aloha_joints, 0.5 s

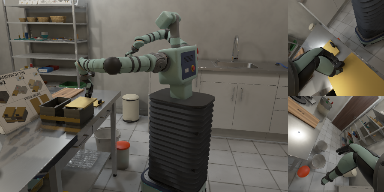R joints 117 59 -94 113 -130 81 -119, 519 -100 241, 0 0 -100, 100 0 0, 81, tips 13 -10 103, 18 89 104, 3 90 105. L joints 28 93 -25 98 132 -87 -31, 414 455 111, -12 31 -94, -34 88 33, 9, tips 13 -28 104, 18 -49 105, 4 -50 105. Torso joints 233. Base. Camera -653 1409 538, 53 -79 -29, -83 -56 2
[0.494, 1.615, -0.440, 1.710, 2.307, -1.521, -0.546, 0.11, 0.013, -0.028, 0.104, 0.018, -0.049, 0.105, 0.004, -0.050, 0.105, 2.034, 1.035, -1.640, 1.969, -2.264, 1.418, -2.075, 1.00, 0.013, -0.010, 0.103, 0.018, 0.089, 0.104, 0.003, 0.090, 0.105, 0.233, 0.000, 0.000, 0.000]

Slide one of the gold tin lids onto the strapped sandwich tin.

[0.401, 1.676, -0.404, 1.660, 2.366, -1.494, -0.667, 0.00, 0.014, -0.041, 0.100, 0.018, -0.042, 0.102, 0.004, -0.045, 0.103, 2.034, 1.035, -1.640, 1.969, -2.265, 1.418, -2.075, 1.00, 0.013, -0.010, 0.103, 0.018, 0.089, 0.104, 0.003, 0.090, 0.105, 0.233, 0.000, 0.000, 0.000]
